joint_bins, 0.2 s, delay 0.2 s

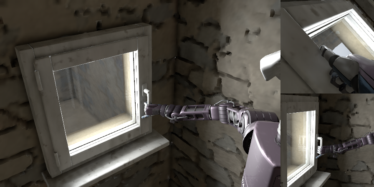R joints 1 66 -11 63 -121 -17 97, 504 -642 1192, 58 -82 3, 81 57 -11, 0, tips 60 77 67, 19 36 49, 4 34 44, -10 33 41, -23 32 50. Torso joints 928. Camera 319 523 1898, 16 -87 -47, -99 -17 -2

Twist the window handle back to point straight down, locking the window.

127 116 147 136 136 144 100 0 128 128 128 128 128 128 128 128 128 128 128 128 128 128 128 128
